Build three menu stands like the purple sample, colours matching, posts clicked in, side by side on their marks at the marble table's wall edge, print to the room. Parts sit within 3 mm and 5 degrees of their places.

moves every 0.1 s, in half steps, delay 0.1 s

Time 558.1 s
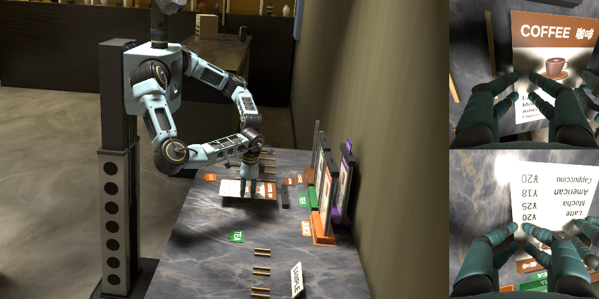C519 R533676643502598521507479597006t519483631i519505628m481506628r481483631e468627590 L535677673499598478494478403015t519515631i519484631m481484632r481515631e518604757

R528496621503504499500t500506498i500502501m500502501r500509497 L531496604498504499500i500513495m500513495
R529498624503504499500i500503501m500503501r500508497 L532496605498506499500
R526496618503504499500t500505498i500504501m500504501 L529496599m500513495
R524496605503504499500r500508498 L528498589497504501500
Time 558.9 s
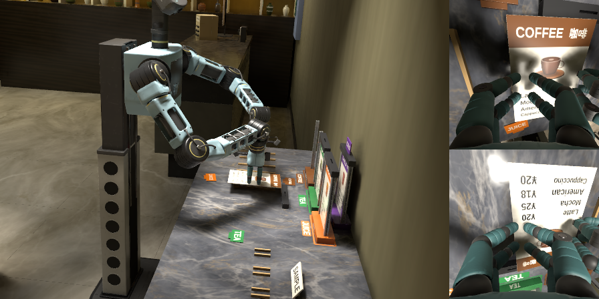C519 R540676672502598522510478597000t519491628i519503627m481504627r481492628e481629610 L544676699498597477489477403006t519515631i519493628m481493628r481515631e513599777

Rt500494503i500512504m500511504r500492503 Li500494502m500494502
Rr500492503 Li500491504m500490504
Ri500511504 Li500492503
Rm500505502
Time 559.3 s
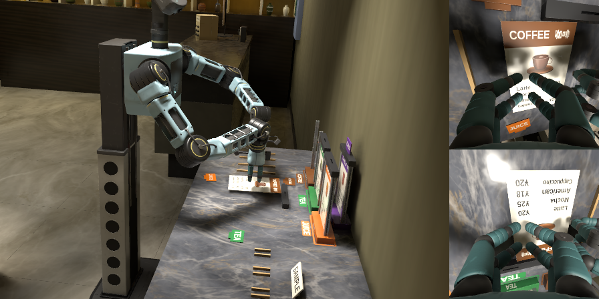C519 R540676673502597522510478597011t519486631i519513630m481513630r481487631e481629611 L544676700498597477490477403011t519515631i519488630m481488630r481515631e512599778

Rt500499500
R497498496 L498498503
R496498491 L498498508
R496496486 L500496512m500499500
R497496485 L499496513i500499500
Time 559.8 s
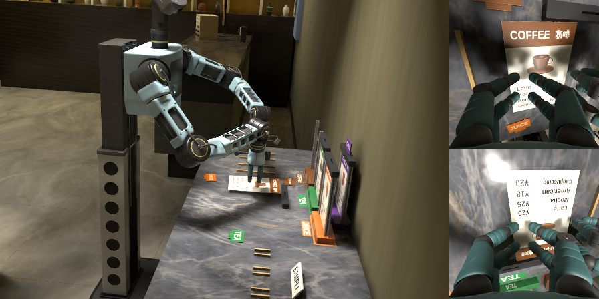C519 R540676672502597522510478597014t519485631i519515631m481515631r481486631e481629610 L544676701498597477490477403013t519515631i519486631m481486631r481515631e512599778

R497486485 L499486513
R496474486 L500474512
R497452489 L500452509
R498434492 L498434508
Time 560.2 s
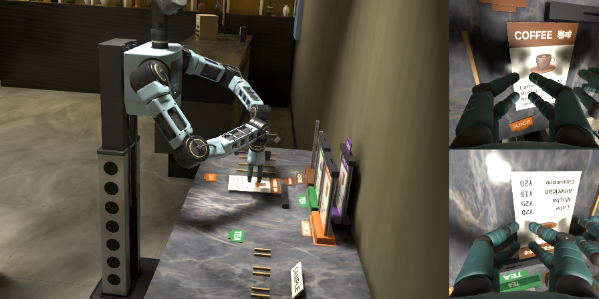C519 R540674670502597522510478597014t519485631i519515631m481515631r481486631e481629608 L544674703498597477489477403014t519515631i519485631m481485631r481515631e511597780

R498438492 L497438505
L498458503
R497480496
hold
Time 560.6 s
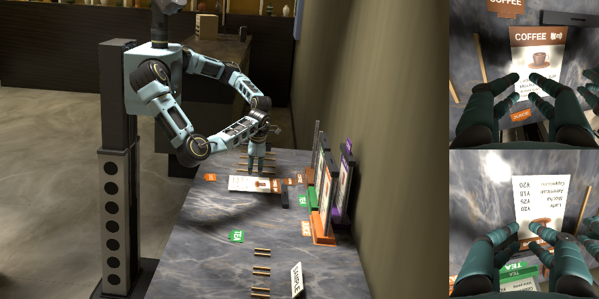C519 R540665669503597522510478597014t519485631i519515631m481515631r481486631e482627607 L544666704498597477490477403014t519515631i519485631m481485631r481515631e511594782

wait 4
L498498499
L499498497
hold
hold
hold
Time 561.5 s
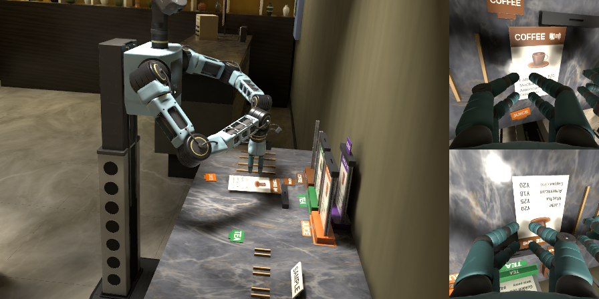C519 R540665669502597522510478597014t519485631i519515631m481515631r481486631e482627607 L544665704498597477490477403014t519515631i519485631m481485631r481515631e511594782

L496482500507502499500
L494464499517506498500
L493438496527506497500
L494424494531506497500
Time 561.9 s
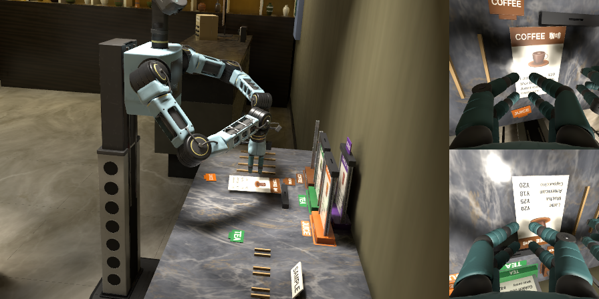C519 R540665669502597522510478597014t519485631i519515631m481515631r481486631e482627607 L544661704498599484487484402014t519515631i519485631m481485631r481515631e513592781

L498426495530502496500
L500440496525498496500
L501462498518498496500
L500480500510498499500
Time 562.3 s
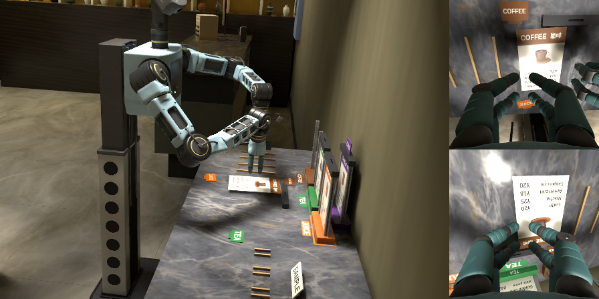C519 R540665669502597522510478597014t519485631i519515631m481515631r481486631e482627607 L544651703500600498487498401014t519515631i519485631m481485631r481515631e517587776

hold
hold
hold
hold
B506503500
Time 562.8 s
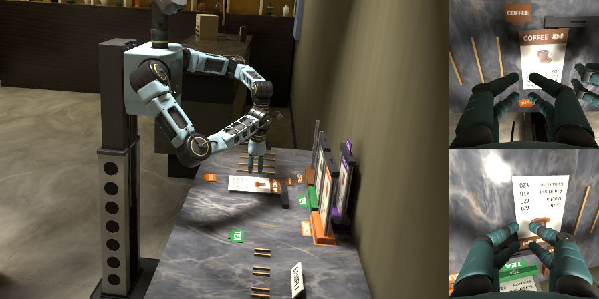C519 R540665669502597522510478597014t519485631i519515631m481515631r481486631e482627607 L544650704500600500487500401014t519515631i519485631m481485631r481515631e517587775

B518509500
B531516501
B540521501
B546525501
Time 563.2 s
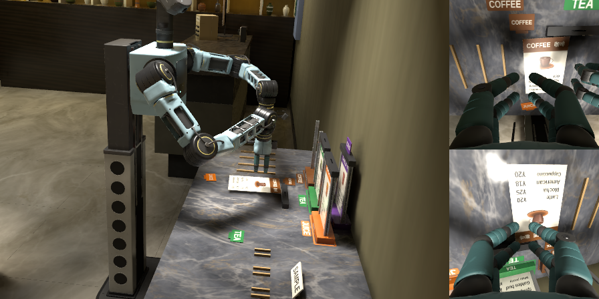C519 R551665673503597523510477597014t519485631i519515631m481515631r481486631e494627611 L555650707500600500487500401014t519515631i519485631m481485631r481515631e529587779

L501500503 B549526501
B548525501
B543522501
B534518500
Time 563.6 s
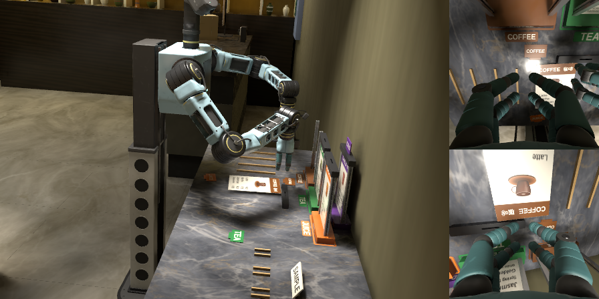C519 R572665681502597522510478597014t519485631i519515631m481515631r481486631e514627619 L577650716500600500488500401014t519515631i519485631m481485631r481515631e549587787

B522512500
hold
hold
hold
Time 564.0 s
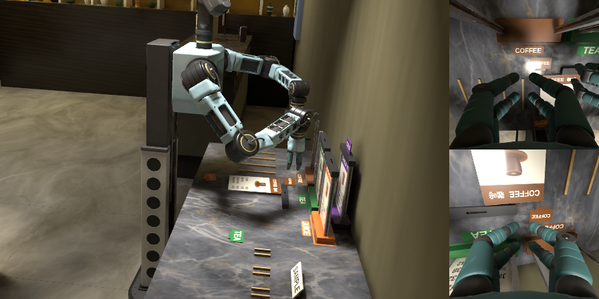C519 R578665684502597522510478597014t519485631i519515631m481515631r481486631e520627621 L582650719500600500488500401014t519515631i519485631m481485631r481515631e555587790

hold
hold
hold
hold
